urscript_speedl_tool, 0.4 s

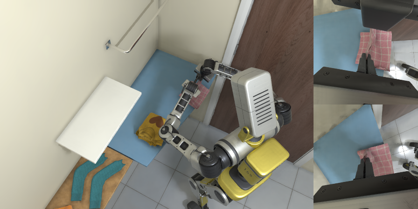R 274 1441 1031, -8 96 25, 76 22 -61, 2. L 210 1450 958, 11 85 52, 72 29 -62, 2. Base. Camera 1554, 0 86 50, 100 0 0

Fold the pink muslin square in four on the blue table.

speedl(in_tool([-0.017, -0.030, 0.083, -0.14, 0.01, 0.00]), a=5) # right
rq_move(246) # right
speedl(in_tool([-0.047, -0.023, 0.076, -0.14, 0.02, -0.07]), a=5) # left
rq_move(255) # left
set_base([0.000, 0.000, 0.000])
